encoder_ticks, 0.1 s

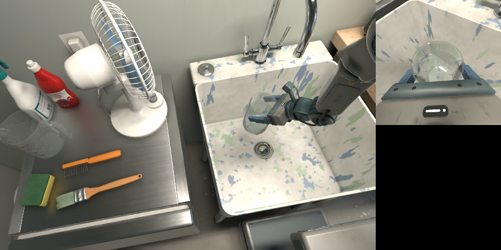R joints -20 56 -16 121 139 53 17, 580 147 824, 56 50 -66, 66 -75 -1, 98. Torso joints 576. Camera 192 432 1515, 48 -1 -88, -16 -98 -7
1823,2684,1862,3427,3625,2656,2246,98,576

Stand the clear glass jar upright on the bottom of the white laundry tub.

1836,2769,1857,3378,3688,2683,2243,88,576
